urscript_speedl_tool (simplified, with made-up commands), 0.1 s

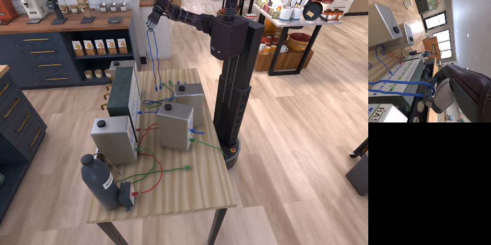R -212 484 1258, -54 82 -20, 6 -19 -98, 0, tips 14 31 90, 17 39 91, 6 37 53, -8 36 47, -18 35 43. Base. Camera 1830, 0 71 70, 100 0 0

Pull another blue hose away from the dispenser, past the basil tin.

speedl(in_tool([0.000, 0.000, 0.000, 0.00, 0.00, 0.00]), a=5)
rq_move(253)
set_thumb([0.000, 0.000, 0.000])
set_index([0.000, 0.000, 0.000])
set_middle([0.000, 0.000, 0.000])
set_ring([0.000, 0.000, 0.000])
set_little([0.000, 0.000, 0.000])
set_base([0.000, 0.000, 0.00])
